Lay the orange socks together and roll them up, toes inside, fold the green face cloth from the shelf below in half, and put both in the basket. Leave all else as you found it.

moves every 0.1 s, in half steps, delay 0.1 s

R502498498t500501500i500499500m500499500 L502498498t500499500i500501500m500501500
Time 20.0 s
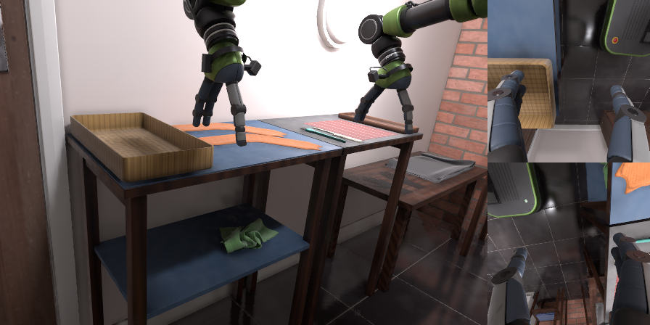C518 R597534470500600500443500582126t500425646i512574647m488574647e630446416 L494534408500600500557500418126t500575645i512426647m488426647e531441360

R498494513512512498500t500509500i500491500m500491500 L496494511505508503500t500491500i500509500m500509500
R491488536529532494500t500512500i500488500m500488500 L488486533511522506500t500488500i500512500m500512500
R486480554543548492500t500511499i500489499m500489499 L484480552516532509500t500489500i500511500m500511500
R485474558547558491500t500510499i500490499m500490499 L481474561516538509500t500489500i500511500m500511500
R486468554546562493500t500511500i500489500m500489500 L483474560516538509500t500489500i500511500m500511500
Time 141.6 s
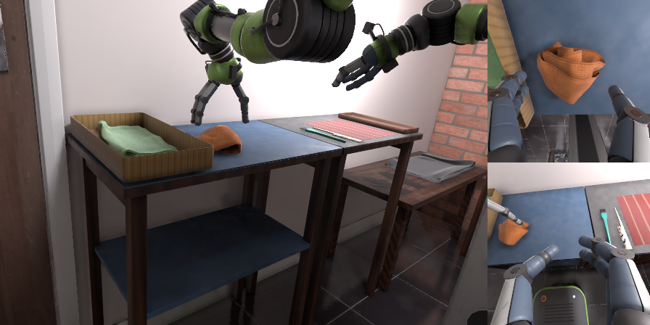C518 R567512469453567558577500563030t500476646i512523647m488523647e664471384 L492543462499600499584501554123t500570646i512430647m488430647e525488381

L500550498t500502499i500499499m500499499
L500522498
Li500497499
hold
hold
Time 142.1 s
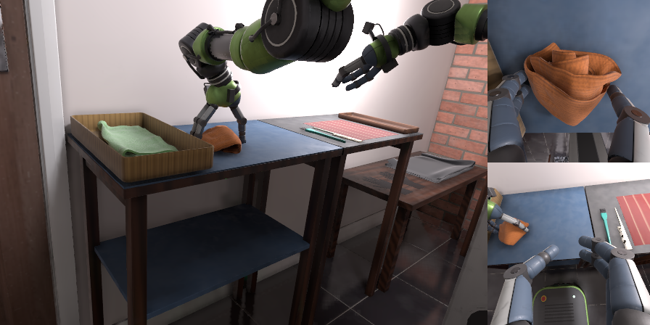C518 R567512469453567558577500563030t500476646i512523647m488523647e664471384 L492554462499600499584501554121t500570646i512431647m488431647e524488381

hold
Lt500492500i500508500m500509500
Lt500488500i500512500m500512500
Lt500488500i500511500m500512500
Lt500489500i500511500m500512500
Lt500489500i500511500m500512500
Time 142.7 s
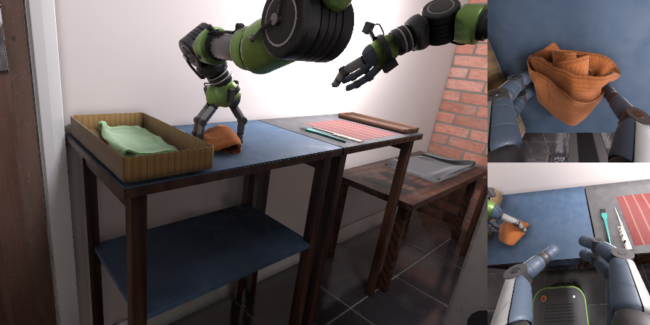C518 R567512469453567558577500563030t500476646i512523647m488523647e664471384 L492554462499600499584501554098t500558646i512442647m488443647e524488381

Lt500488500i500511500m500512500
Lt500489500i500511500m500512500
Lt500489500i500512500m500512500
Lt500488500i500512500m500512500
Lt500488500i500512500m500512500
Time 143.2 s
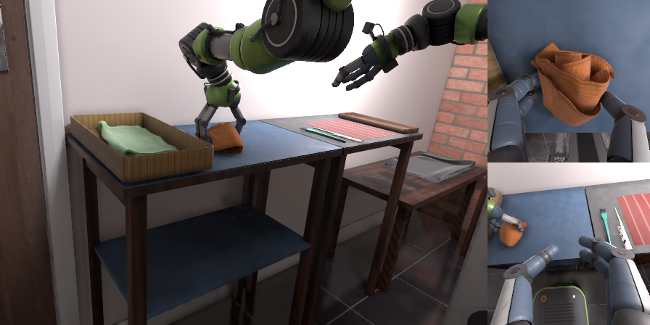C518 R567512469453567558577500563030t500476646i512523647m488523647e664471384 L492554462499600499584501554064t500541646i512459647m488461647e524488381

Lt500488500i500512500m500512500
Lt500488500i500512500m500512500
Lt500488500i500513500m500511500
Lt500496499i500503499m500503499
Lt500492497i500506498m500507498
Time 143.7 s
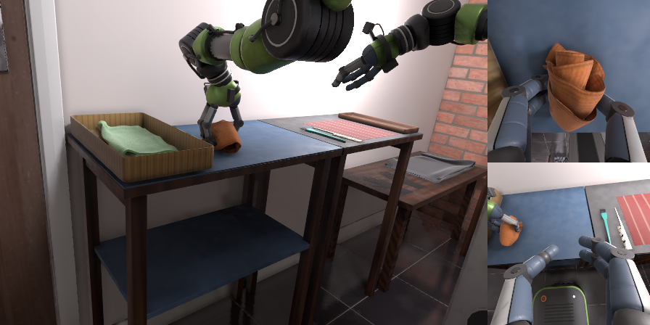C518 R567512469453567558577500563030t500476646i512523647m488523647e664471384 L492554462499600499584501554030t500524646i512477647m488477647e524488381

Lt500488496i500509497m500510497
hold
hold
Lt500494498i500505499m500506499
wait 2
Lt500494498i500504499
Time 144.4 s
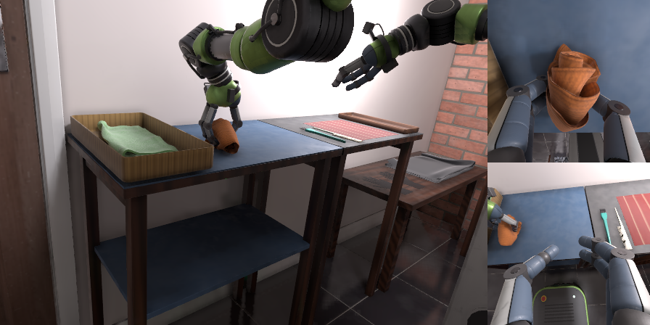C518 R567512469453567558577500563030t500476646i512523647m488523647e664471384 L492554462499600499584501554015t500516644i512484645m488484645e524488381

Lt500494499
Lt500495499
Li500503500m500504499
Lt500497499i500502500
Lt500498500i500501500m500502500
Lt500499500i500501500
Lt500499500i500500501m500501500
Lt500499500
Lt500500501
hold
Lt500499500
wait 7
L502480500m500501500
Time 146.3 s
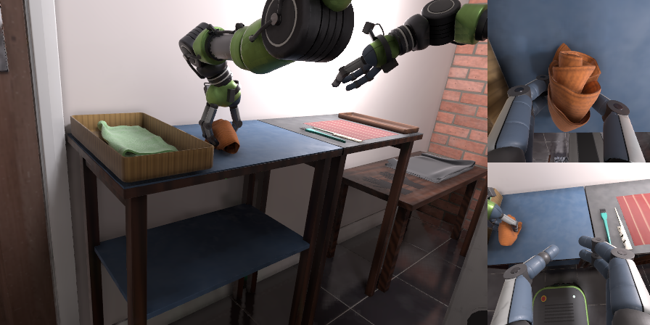C518 R567512469453567558577500563030t500476646i512523647m488523647e664471384 L492554462499600499584501554019t500518645i512482647m488483646e524488381

L502446500
L502414500i500501500
L502398498
L502414498
L502448498
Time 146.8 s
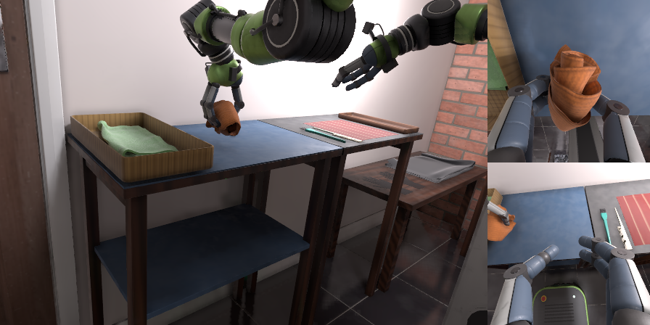C518 R567512469453567558577500563030t500476646i512523647m488523647e664471384 L492538462499600500584501554019t500518645i512482647m488482647e525488380

hold
hold
hold
hold
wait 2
L475488466502496498500
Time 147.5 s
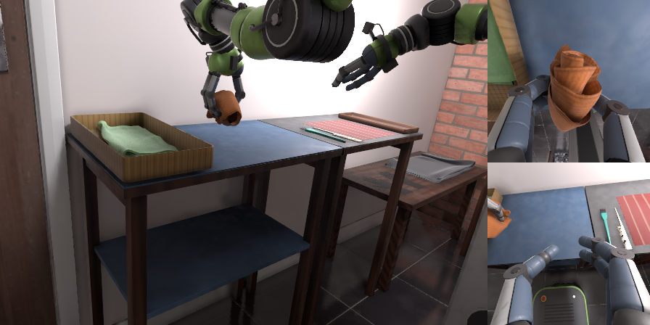C518 R567512469453567558577500563030t500476646i512523647m488523647e664471384 L492535462499600499584501554019t500518645i512482647m488482647e525488381

L448480431503492495500
L432478403503488495500
L431484395503488495500
L432492393501490496500
L435500396502490498500
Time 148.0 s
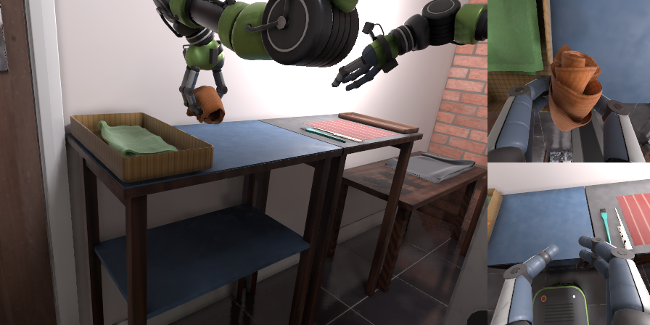C518 R567512469453567558577500563030t500476646i512523647m488523647e664471384 L480532445502600502580497559019t500518645i512482647m488482647e525489374

L444522409502492498500
L453546428503494495500
L466566452503496493500
L472574469505498493500
L473566475507500493500
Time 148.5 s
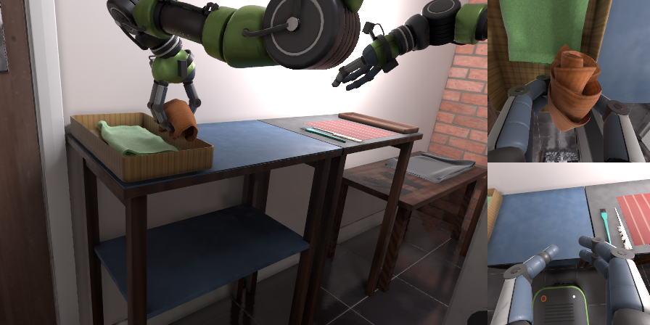C518 R567512469453567558577500563030t500476646i512523647m488523647e664471384 L469541429506600505577492563019t500518645i512482647m488482647e524490368

L468554472510500490500
L466540470512500488500m500502500
L466530472510500488500
L478518480507500493500
hold
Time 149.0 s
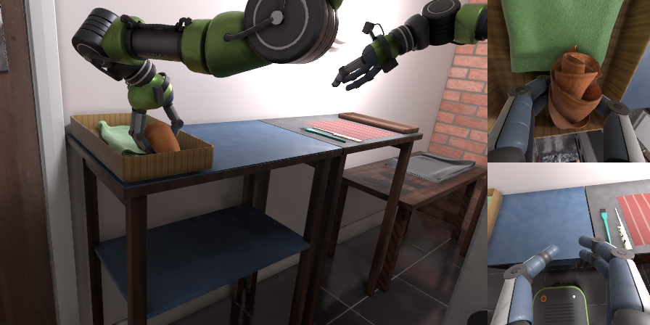C518 R567512469453567558577499563030t500476646i512523647m488523647e664471384 L462551423515598512576481562019t500518645i512482647m488482647e518489368

hold
hold
hold
L502500500
L502502500
L500502502
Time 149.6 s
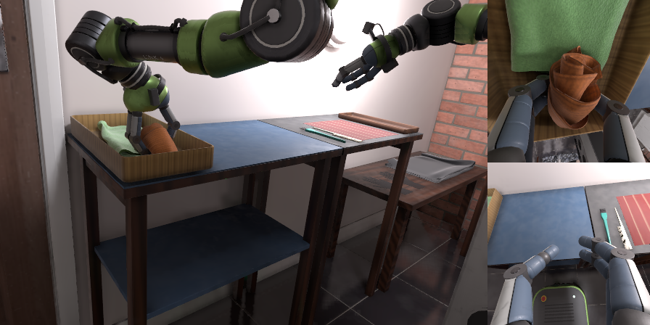C518 R567512469453567558577499563030t500476646i512523647m488523647e664471384 L461552422516598513576480562019t500518645i512482647m488482647e517488368

hold
L500500500
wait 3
L502498500t500502500i500498500m500499500
Lt500514501i500486501m500486501
L502496500t500527500i500473500m500473500
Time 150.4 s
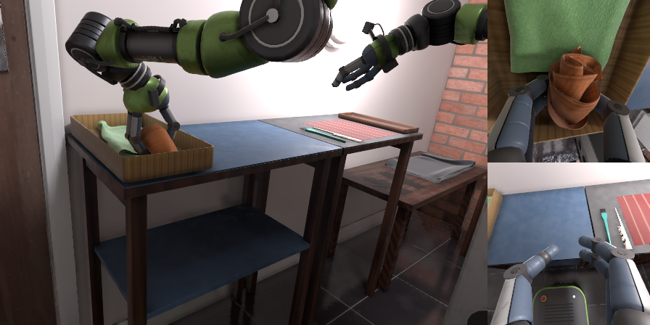C518 R567512469453567558577499563030t500476646i512523647m488523647e664471384 L461552422516598513576480562020t500519646i512482647m488482647e517488368

L502496500t500528499i500471499m500471499
L502494500t500520499i500477498
L502494500i500483498
L502492500i500493499
L502492500t500501500i500500501
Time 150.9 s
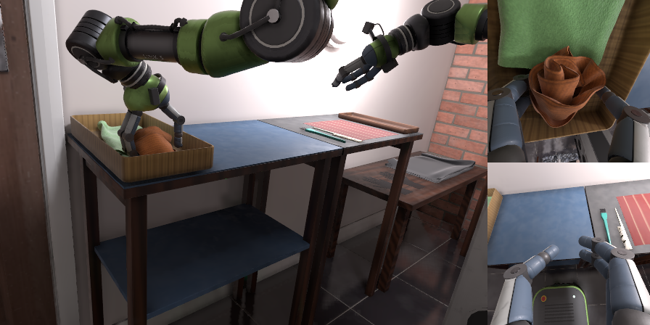C518 R567512469453567558577499563030t500476646i512523647m488523647e664471384 L461551423516598513576480562082t500550645i512449646m488452647e517488368

L502490500i500503501
L500488500
L500484500
L500480498
L499464494500498502500
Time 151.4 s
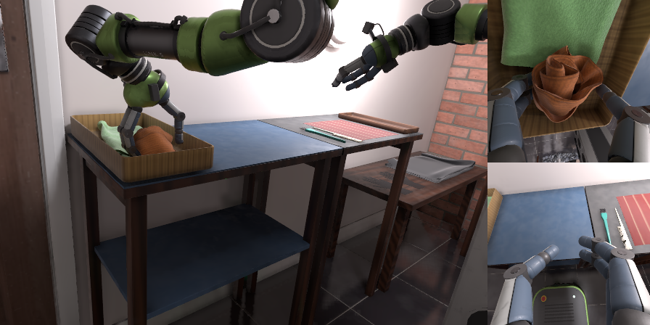C518 R567512469453567558577499563030t500476646i512523647m488523647e664471384 L461549423516598513576480562084t500551645i512449647m488450646e517488368

L495446493501494504500
L494434491503490506500
L494430491504486509500
L505424493505486513500
L520420496507490517500
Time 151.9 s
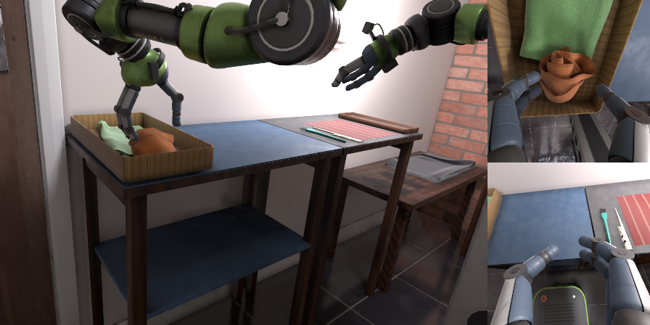C518 R567512469453567558577499563030t500476646i512523647m488523647e664471384 L460538421511598515573482566084t500551645i512449647m488450646e520489367

L547420503508498521500
L571424511508506523500
L587428516507510523500
L591432517507512525500
L593434519508506529500
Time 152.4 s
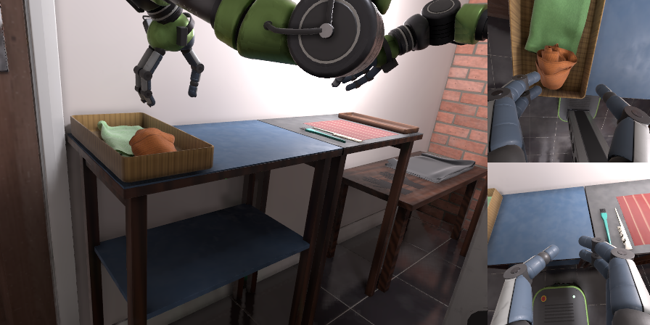C518 R567512469453567558577499563030t500476646i512523647m488523647e664471384 L470521423495598521575490566084t500551645i512449647m488450646e533491361

L589438517510502531500
L563456510508500521500
hold
L506494501502500502500
hold
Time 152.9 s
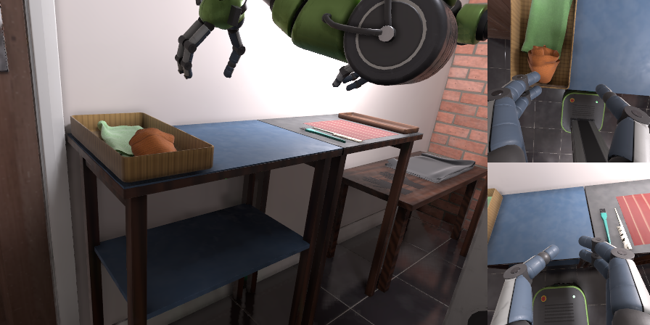C518 R567512469453567558577500563030t500476646i512523647m488523647e664471384 L486509426478594526577501564084t500551645i512449647m488450646e547491352

hold
hold
hold
hold
hold
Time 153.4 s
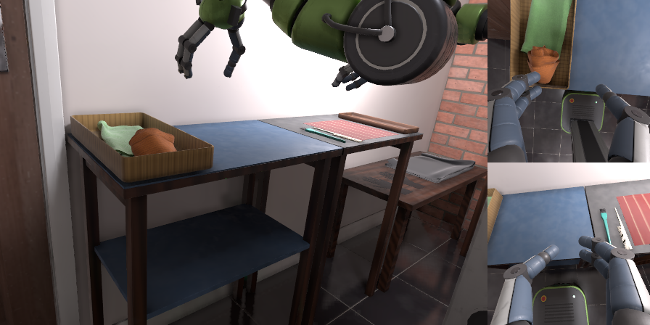C518 R567512469453567558577499563030t500476646i512523647m488523647e664471384 L486509426478594526577500564084t500551645i512449647m488450646e547491352

hold
hold
hold
hold
hold
